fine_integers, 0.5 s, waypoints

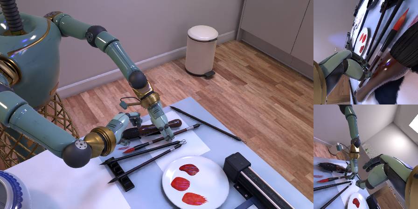R 481 -228 150, 27 47 -84, 22 82 53, 38, tips 13 14 104, 18 64 106, 3 64 105. L 553 -93 14, 33 11 -94, -61 78 -12, 8, tips 12 -28 105, 17 -49 105, 3 -48 106. Camera 651 -715 693, -16 74 -66, 98 21 1
48080,-22764,14990,4314,27970,7745,3762,1263,1408,10439,1775,6409,10570,342,6450,10504,55282,-9339,1393,-9397,26229,-55,829,1161,-2760,10455,1732,-4852,10542,320,-4847,10571

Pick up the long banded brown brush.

48021,-22804,14863,4315,27977,7744,3811,1226,1361,10480,1774,6429,10572,344,6460,10545,54838,-10134,5430,-9028,26376,-274,0,1292,-3471,10253,1736,-4300,10332,342,-4490,10424
